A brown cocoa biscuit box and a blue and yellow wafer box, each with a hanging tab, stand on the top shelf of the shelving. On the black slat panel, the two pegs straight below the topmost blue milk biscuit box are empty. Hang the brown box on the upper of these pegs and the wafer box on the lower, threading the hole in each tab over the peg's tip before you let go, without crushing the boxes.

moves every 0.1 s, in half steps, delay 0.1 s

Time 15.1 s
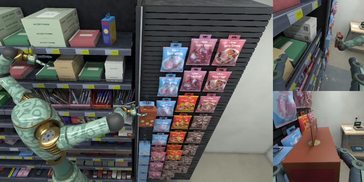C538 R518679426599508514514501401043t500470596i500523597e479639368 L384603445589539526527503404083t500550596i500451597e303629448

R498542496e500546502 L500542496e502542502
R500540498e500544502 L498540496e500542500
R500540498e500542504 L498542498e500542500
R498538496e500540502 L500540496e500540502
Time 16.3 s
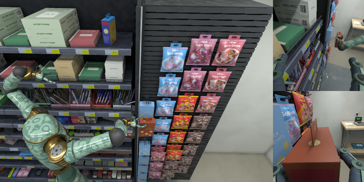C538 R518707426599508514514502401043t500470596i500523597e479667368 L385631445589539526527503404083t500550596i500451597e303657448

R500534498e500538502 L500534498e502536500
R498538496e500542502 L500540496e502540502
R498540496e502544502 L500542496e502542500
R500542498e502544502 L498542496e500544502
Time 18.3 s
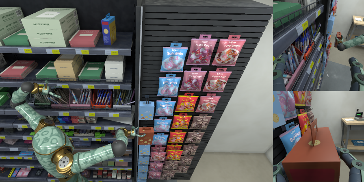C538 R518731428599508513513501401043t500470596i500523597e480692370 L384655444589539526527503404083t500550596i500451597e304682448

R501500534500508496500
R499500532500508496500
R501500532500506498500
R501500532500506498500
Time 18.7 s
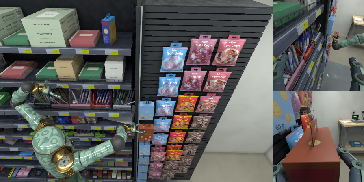C538 R519732436600505507507501400043t500470596i500523597e477695379 L384655445588539526527503404083t500550596i500451597e304682448

R501500530500506496500
R500498520
R499498512
R501498508
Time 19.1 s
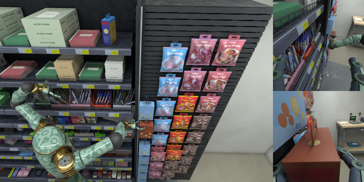C538 R519732442600503503503500400043t500470596i500523597e474698386 L384655445589539526527503404083t500550596i500451597e304682448

R501498508
R499500510
R499500512
R501500510
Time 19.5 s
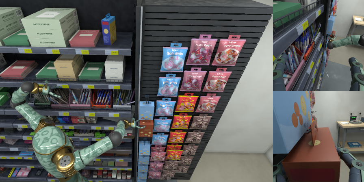C538 R519732445600503503503500400043t500470596i500523597e472699389 L384655445589539526527503404083t500550596i500451597e303682448

R501500506
R500500504
R500500502
hold
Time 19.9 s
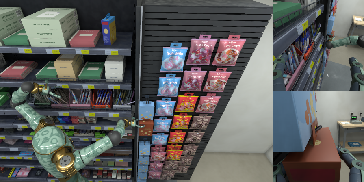C538 R519732448600503503503500400043t500470596i500524597e471700391 L384655445589539526527503404083t500550596i500451597e304682448

hold
R498502498
hold
R500504498
R500504496502500500500
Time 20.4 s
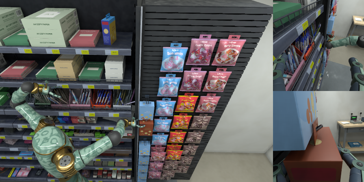C538 R519732448600503503503501400043t500471596i500524597e471701391 L384655445589539526527503404083t500550596i500451597e304682448

R498506496
hold
hold
R498504498
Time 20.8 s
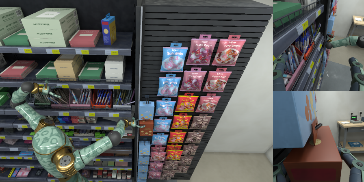C538 R519733448600503503503502400043t500471596i500524597e471701391 L384655445589539526527503404083t500550596i500451597e304682448

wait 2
R498500496498500502500
R498496496
R498496498496500500500
R498496498
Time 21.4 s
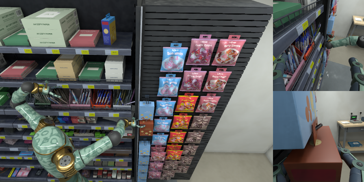C538 R519733448600503503503501400043t500471596i500524597e471701391 L384655445589539526527503404083t500550596i500451597e304682448

R498496498
hold
R498498498
R498500498
R498502498
R498502496
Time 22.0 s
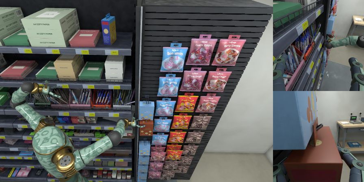C538 R519733448600503503503499400043t500471596i500524597e471701391 L384655445588539526527503404083t500550596i500451597e304682448

R498504496
R498506496i500480495
hold
hold
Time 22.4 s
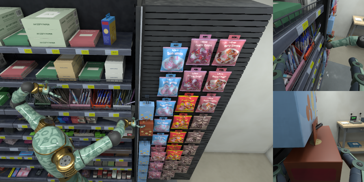C538 R519733448600503503503500400043t500471596i500524597e471701391 L384655445589539526527503404083t500550596i500451597e304682448

R498500498
R498498498498498500500
R498498498
R498498498498498500500
R498500500
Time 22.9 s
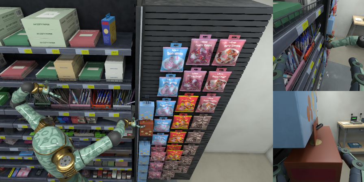C538 R519733448600503503503499400043t500471596i500524597e471701391 L385655445589539526527503404083t500550596i500451597e304682448

R498502500
R498502500498500500500
R498502500498502500500
hold
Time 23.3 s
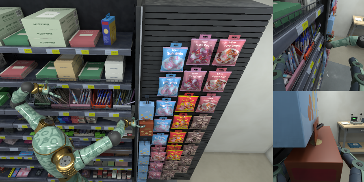C538 R519733448600503504504498400043t500471596i500525597e471701391 L384655445589539526527503404083t500550596i500451597e304682448

R498502500500504500500
hold
R498502498500502502500
hold
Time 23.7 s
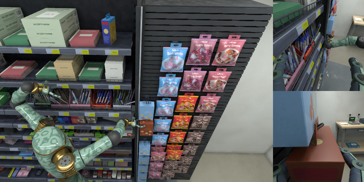C538 R519733448600503501501498400042t500472596i500525597e470702392 L384655445589539526527503404083t500550596i500451597e304682448

R498504498500498500500
hold
R498504496
hold
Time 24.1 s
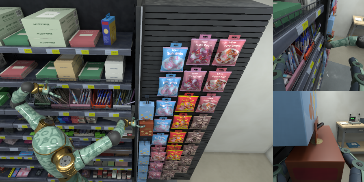C538 R519733448600503502502498400042t500472596i500525597e470702392 L384655445589539526527503404083t500550596i500451597e304682448

R498504496
hold
hold
R498502498500498502500
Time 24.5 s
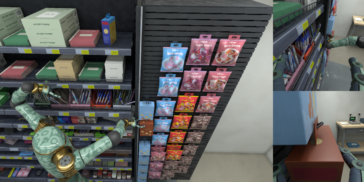C538 R519733448600503502502498400043t500471596i500525597e470702392 L384655445589539526527503404083t500550596i500451597e304682448

hold
R498502496500496500500
hold
hold
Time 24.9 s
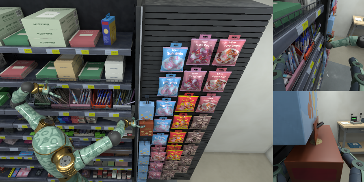C538 R519733448600503504504498400043t500471596i500525597e471701391 L384655445589539526527503404083t500550596i500451597e304682448

R498504498
hold
R498506496
R498506496500502502500
hold
R498504496
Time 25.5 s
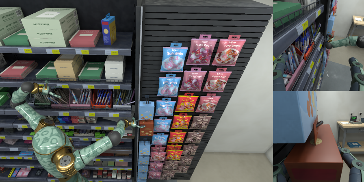C538 R519734448600503503503499400043t500471596i500525597e471702391 L384655445589539526527503404083t500550596i500451597e304682448

R498504496500500500500
hold
hold
R500498496500500500500
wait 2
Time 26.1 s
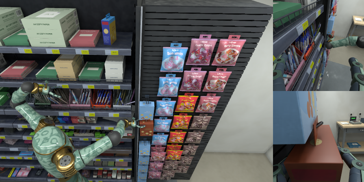C538 R520734448600503502502498400043t500471596i500525597e471702391 L384655445589539526527503404083t500550596i500451597e304682448

hold
R500498496
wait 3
Rt500507499i500485497
Rt500502500i500496500
Rt500499500i500501500
Rt500497500i500504500
Rt500495500i500506500
Rt500490500i500513499
Rt500495500i500510499
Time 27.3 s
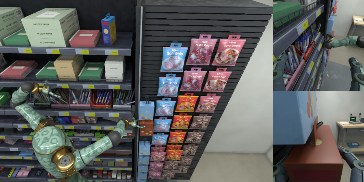C538 R520734448600503502502498400052t500466596i500529597e471702391 L384655445589539526527503404083t500550596i500451597e304682448

Ri500506500
Ri500502500
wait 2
R498502498
R498504498
